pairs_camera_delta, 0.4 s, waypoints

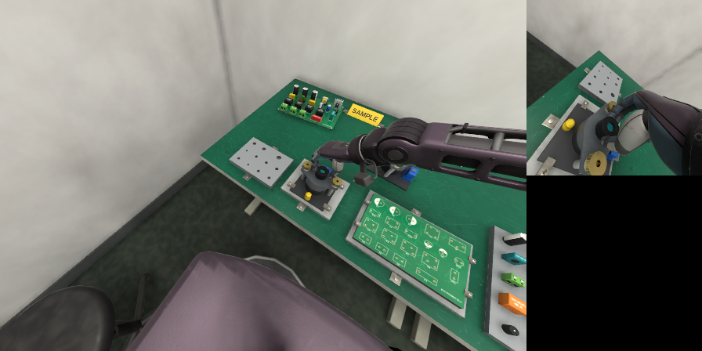R 164 -14 482, 1 54 84, -69 -61 40, 26, tips 12 19 104, 20 58 105, 6 57 105, -8 34 48, -18 35 43. Base. Camera 1251, 0 -54 -84

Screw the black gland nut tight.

position x=+0 y=+0 z=+0 rotation rx=+0.1 ry=+9.4 rz=+14.8 grip=-15 thumb thumb_x=+4 thumb_y=+28 thumb_z=-10 index index_x=-2 index_y=-13 index_z=-3 middle middle_x=-1 middle_y=-13 middle_z=-5 ring ring_x=+0 ring_y=+1 ring_z=-1 little little_x=+0 little_y=+0 little_z=+0 | base forward=+0 left=+0 turn_left=+0.0
